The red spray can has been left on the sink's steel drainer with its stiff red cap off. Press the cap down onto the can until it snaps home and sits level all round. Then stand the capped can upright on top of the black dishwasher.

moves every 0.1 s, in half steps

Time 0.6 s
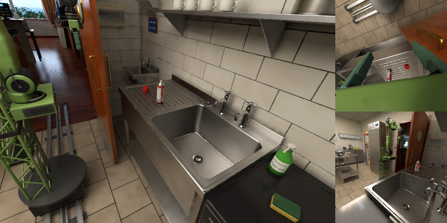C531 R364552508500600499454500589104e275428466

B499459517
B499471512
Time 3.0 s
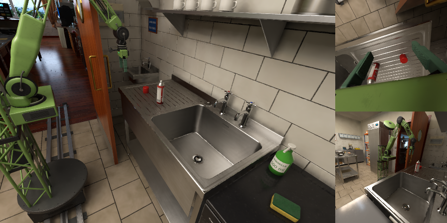C531 R422596549499600499451500587104e357444504

R570554561
R570554561
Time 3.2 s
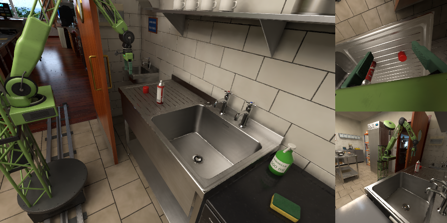C531 R430602555499600499451500587104e365450511

R570554561
R570554561
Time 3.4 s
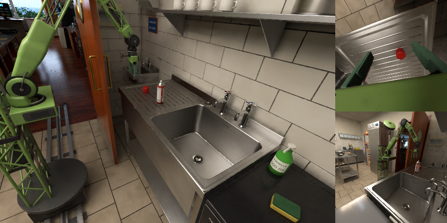C531 R436606560499600499451500587104e373456517

R570554561502500498500
R570556561
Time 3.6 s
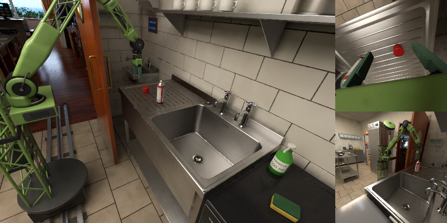C531 R445614569499600500451500587104e381463523

R568560559
R562564555
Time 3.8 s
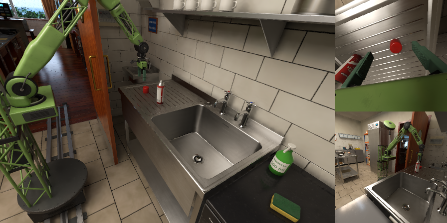C531 R453621575499600500451500587104e388470528

R547564541
R532560530
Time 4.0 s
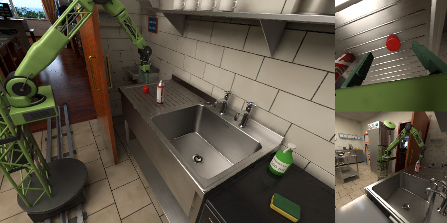C531 R457626579499600500451500587104e393477533

R519548517
R510532507
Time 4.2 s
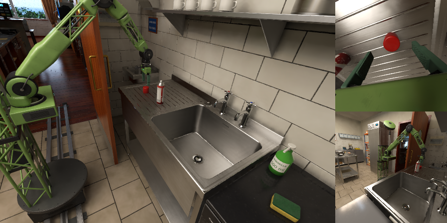C531 R459633581500600500451500587104e397482536

R502516500
hold
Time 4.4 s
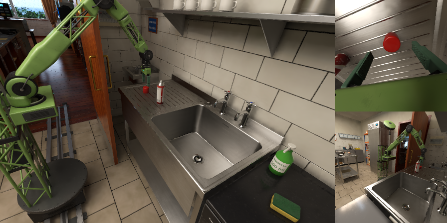C531 R459634581500600500451500587104e398483537

hold
hold
R498522500500500500471
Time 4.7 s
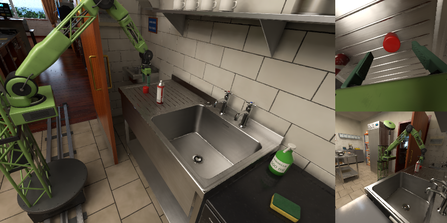C531 R459634581500600500451500587104e398483537

R498546502
R498564502
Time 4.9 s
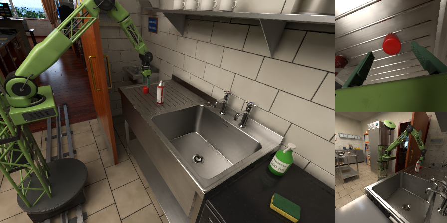C531 R459639581500600500451500587094e400486538

R498566500
R500554500
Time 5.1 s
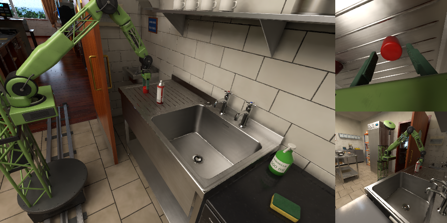C531 R459646581500600500451500587075e403490540

R500536502500500498473
R498516500
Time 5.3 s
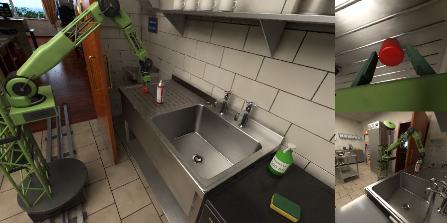C531 R459650581500600500451500587073e404493542

R500506500500500500500
hold
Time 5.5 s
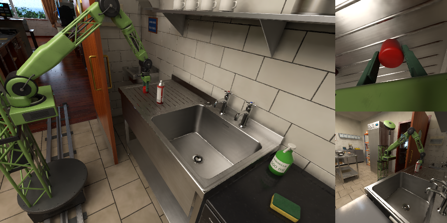C531 R459651581500600500451500587055e404493542

hold
hold
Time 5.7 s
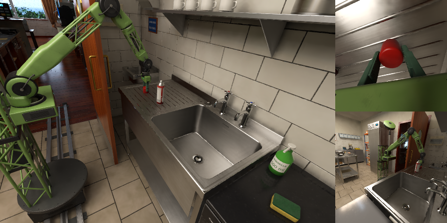C531 R459651581500600500451500587053e405493542

R500502500
R500498500500500500493
R500482500500500500504
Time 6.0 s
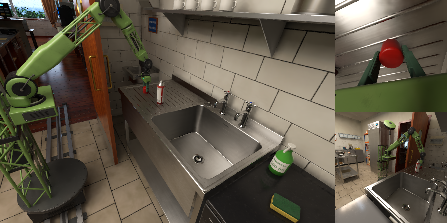C531 R459651581500600500451500587053e404493542

R500458498
R502430496
